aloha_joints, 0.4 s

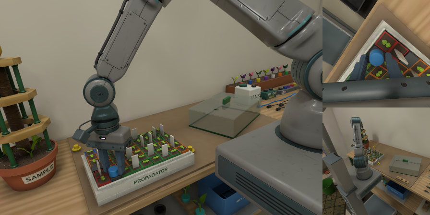R joints -45 44 16 104 -21 35 -59, 340 426 868, 1 0 -100, 74 68 1, 36. Torso joints 558. Camera -148 527 1206, 83 -45 -34, -50 -86 -7
[-0.780, 0.760, 0.282, 1.819, -0.358, 0.608, -1.031, 0.33, 0.558]

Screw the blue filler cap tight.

[-0.620, 0.813, 0.507, 1.812, -0.622, 0.681, -1.741, 0.33, 0.558]
